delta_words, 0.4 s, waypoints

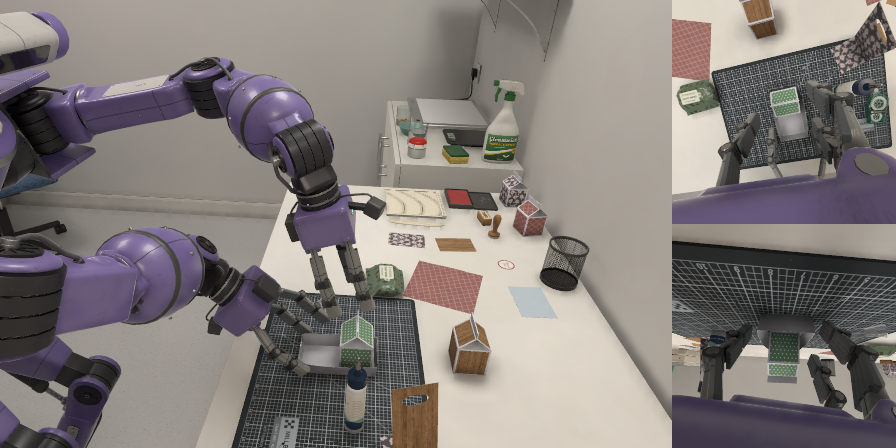R -35 598 627, 74 67 -3, 15 -12 98, 90. L 37 471 625, 31 95 -2, -6 0 -100, 74. Camera 638, 1 49 87, 100 -3 0

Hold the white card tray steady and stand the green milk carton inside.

R left 7 up 8 L left 6 up 40 tipaway 0
